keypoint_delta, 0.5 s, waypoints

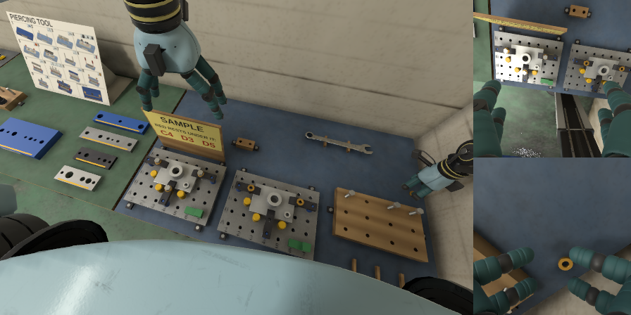R 587 618 227, -1 100 0, 85 1 53, 32, tips 19 -24 109, 19 24 109, -19 24 109, -19 -24 109. L -95 257 261, 0 100 0, 99 0 -15, 112, tips 19 66 131, 19 -66 131, -19 -66 131, -19 66 131. Base. Camera 653, 0 87 49, 100 0 0

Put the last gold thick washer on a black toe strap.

R521530500509500499493499505t500500500i500500500m500499499r500500499 L500500500499500500499500500 B500500500
